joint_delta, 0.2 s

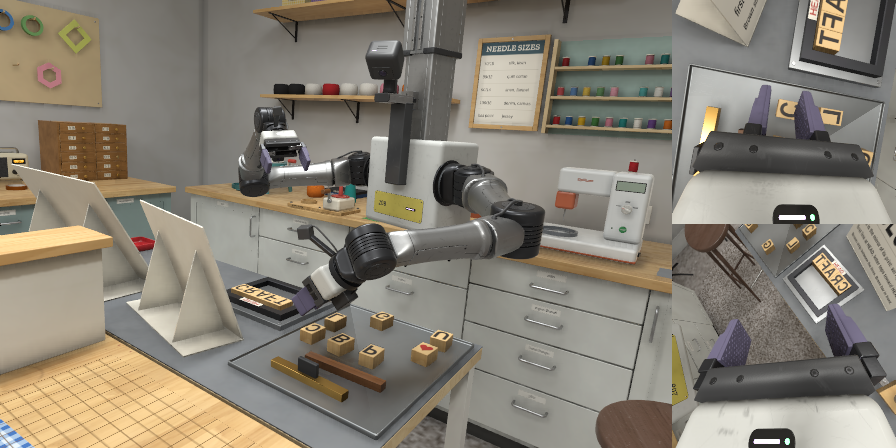R joints 77 32 -48 113 -83 76 2, 470 -36 307, 11 77 -63, 98 -20 -8, 94. L joints 81 53 -85 71 -53 62 -67, 643 331 88, 22 -68 -70, -95 -31 0, 32. Torso joints 273. Base. Camera 1122 1004 409, -61 -77 -20, -79 61 6

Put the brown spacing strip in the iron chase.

R501500500500501501500500 L491495516379527570413500 T499 B500500500
